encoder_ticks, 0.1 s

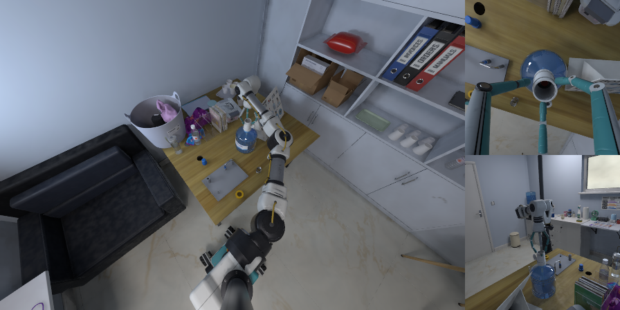R joints 98 63 -81 56 84 -103 94, 567 -682 310, 0 0 -100, -21 -98 0, 57, tips 0 -34 199, 31 17 199, -29 18 199. Torso joints 359. Base. Head -43 57. Camera 56 -60 1121, 39 -36 -85, -68 -73 0
3166,2763,1126,2682,2998,874,3123,57,0,-34,199,31,17,199,-29,18,199,359,0,0,2048,1559,2701

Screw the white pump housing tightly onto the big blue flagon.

3174,2766,1113,2682,3007,877,2747,59,0,-36,200,31,18,199,-30,18,199,359,0,0,2048,1559,2701
